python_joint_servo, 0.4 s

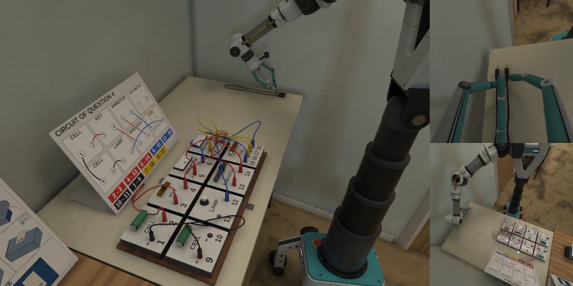R joints 60 56 -103 53 98 -92 -45, 301 -622 38, -68 2 -74, 56 66 -50, 20, tips 0 -2 197, 23 13 200, 18 -10 178. Torso joints 517. Base. Camera 444 753 711, 9 -79 -60, -99 -12 0
arm.servo_j([1.053, 0.975, -1.803, 0.928, 1.711, -1.608, -0.777])
arm.gripper.move(0.020)
arm.move_thumb(0.000, -0.002, 0.197)
arm.move_index(0.023, 0.013, 0.200)
arm.move_middle(0.018, -0.010, 0.178)
torso.move(0.517)
base.move(0.000, 0.000, 0.000)

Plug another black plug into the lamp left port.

arm.servo_j([1.034, 0.983, -1.803, 0.944, 1.712, -1.585, -0.772])
arm.move_middle(0.018, -0.011, 0.178)
